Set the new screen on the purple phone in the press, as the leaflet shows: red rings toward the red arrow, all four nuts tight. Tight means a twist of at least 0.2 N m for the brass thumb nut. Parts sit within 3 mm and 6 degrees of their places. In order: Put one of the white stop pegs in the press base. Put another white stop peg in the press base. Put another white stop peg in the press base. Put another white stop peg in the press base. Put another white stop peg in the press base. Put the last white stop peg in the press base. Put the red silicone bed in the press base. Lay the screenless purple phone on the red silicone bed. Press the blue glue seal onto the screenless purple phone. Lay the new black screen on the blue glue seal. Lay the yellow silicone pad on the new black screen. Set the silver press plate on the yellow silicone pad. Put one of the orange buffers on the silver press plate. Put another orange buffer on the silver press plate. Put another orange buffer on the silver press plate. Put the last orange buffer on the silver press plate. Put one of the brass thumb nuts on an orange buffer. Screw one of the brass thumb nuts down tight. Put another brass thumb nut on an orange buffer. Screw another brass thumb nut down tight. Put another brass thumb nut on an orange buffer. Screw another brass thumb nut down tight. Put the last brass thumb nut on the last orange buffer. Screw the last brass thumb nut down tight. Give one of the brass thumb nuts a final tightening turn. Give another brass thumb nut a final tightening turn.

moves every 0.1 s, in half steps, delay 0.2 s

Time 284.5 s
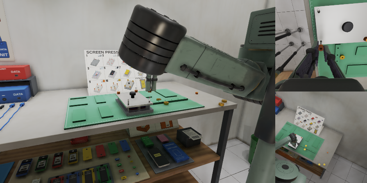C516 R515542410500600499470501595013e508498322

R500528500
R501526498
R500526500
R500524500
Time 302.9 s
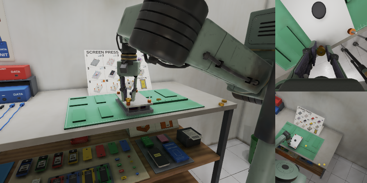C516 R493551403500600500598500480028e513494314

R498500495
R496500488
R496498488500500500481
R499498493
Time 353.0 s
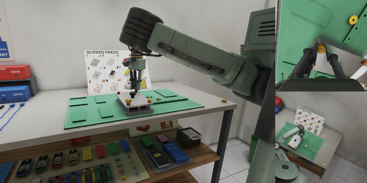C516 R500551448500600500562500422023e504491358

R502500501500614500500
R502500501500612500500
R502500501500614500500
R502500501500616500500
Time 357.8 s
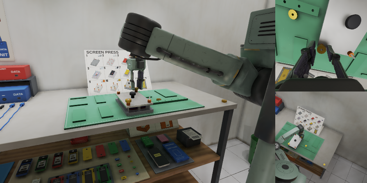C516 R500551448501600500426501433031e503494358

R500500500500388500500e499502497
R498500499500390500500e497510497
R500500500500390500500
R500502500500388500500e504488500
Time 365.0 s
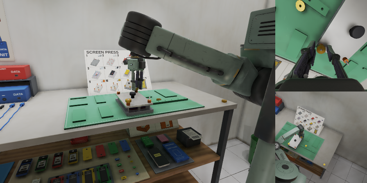C516 R500551448500600500448500415031e503493358

R500500500500386500500e496508498
R500500500500384500500
R500500500500386500500e500502500
R500498500500392500500e498504499
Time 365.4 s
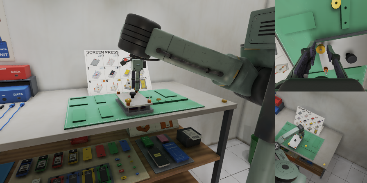C516 R500551448500600500529500404031e502494358

R500502500500412500500
R500500500499438502500
R500500500500468500500
hold
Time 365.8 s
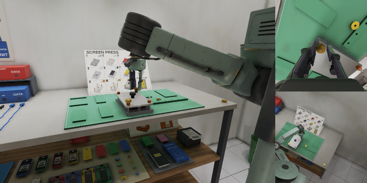C516 R500551448500600500583500445031e503494358

hold
R502500501500502500481
hold
R500500500
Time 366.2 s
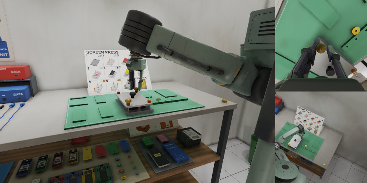C516 R500551448500600500588500452031e503492358

hold
hold
hold
hold
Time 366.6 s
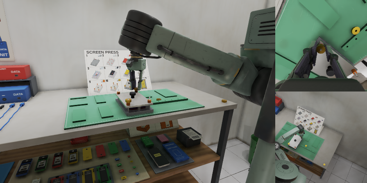C516 R500551448500600500587500451024e503493358

hold
R500500500500540500500
R500500500500584500500
R500500500500604500500
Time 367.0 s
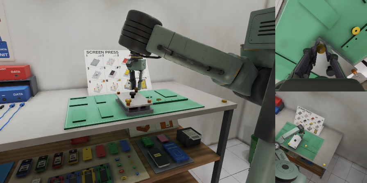C516 R500551448500600500586500450023e503493358

R500500500500606500500
R500500500500604500500e491530501
R500500500500606500500
R500500500500604500500
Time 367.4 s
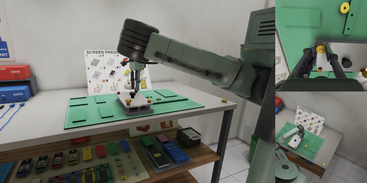C516 R500551448500600500530500405023e502497358

R502500501500606500500
R502500501500604500500
R502500501500604500500
R502500501500608500500
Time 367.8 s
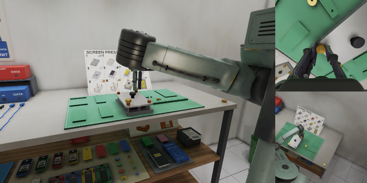C516 R500551448500600500457500410023e500502359

R502500501500606500500
R502500501500604500500e499504502
R502500501500604500500e502492501
R504500502500606500500
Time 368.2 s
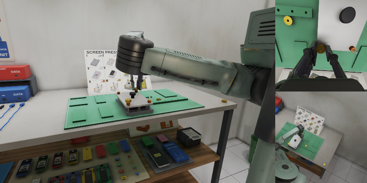C516 R500551448500600500406500465023e499506359

R504500500500608500500
R504500500500606500500e498506504
R504500500500606500500e503486499
R504500500500606500500
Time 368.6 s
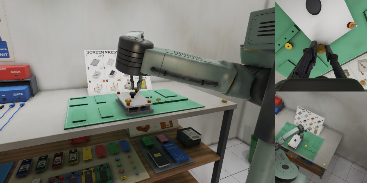C516 R499551448500600500408500538023e499506359

R503500499498600499500
R503500499498582499500
R503500497498556499500
R503500497500530500500
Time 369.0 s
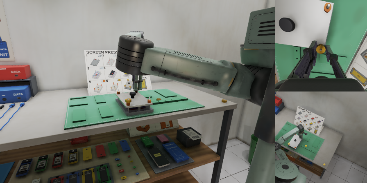C516 R499551449500600500456500590023e499506360

hold
hold
R503500497498522499500
R503500499498544499500e503488499
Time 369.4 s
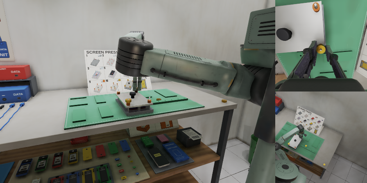C516 R500551449499600500473500596023e499507360

R503500497498556499500e505476498
R503500497498552499500
R502500496498532499500
hold
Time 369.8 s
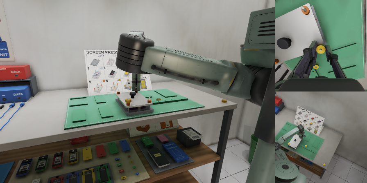C516 R500551449499600500503500600023e499505359

hold
hold
R501500498498524499500
R501500498498546499500
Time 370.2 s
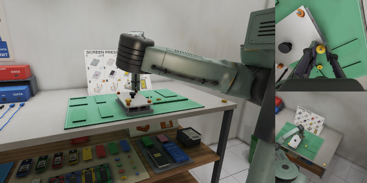C516 R500551449499600500512500599023e500505359

R501500498500556500500
R501500498500550500500
R500500500500532500500
R500500500
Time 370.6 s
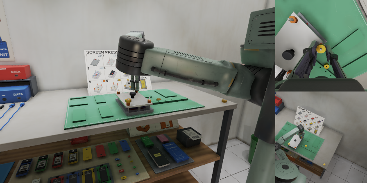C516 R500551448500600500541500591024e499506360

R500500500500504500500
hold
R500500500500508500500
R500500500500526500500
R500500500500544500500
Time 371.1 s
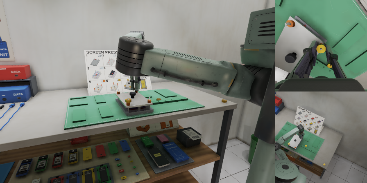C516 R500551448500600500549500587023e499507360

R500500500500556500500e501496498
R500500500500554500500e505474498
R501500498500532500500
R501500498500514500500
